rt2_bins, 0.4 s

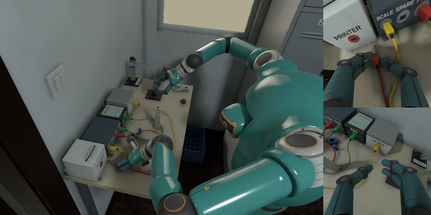R 491 -227 128, 68 16 -71, 44 -87 22, 20, tips 0 -19 145, 12 18 147, -12 19 147. L 541 160 20, 71 0 -71, -29 -91 -29, 17, tips 0 17 144, 12 -18 146, -12 -18 147. Base. Camera 300 606 745, 15 -74 -65, -97 -23 4

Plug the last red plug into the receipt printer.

0 128 128 128 128 128 128 214 128 128 128 128 128 128 128 128 128 128 128 131 128 128 128 243 128 125 128 128 132 128 128 133 127 128 128 128
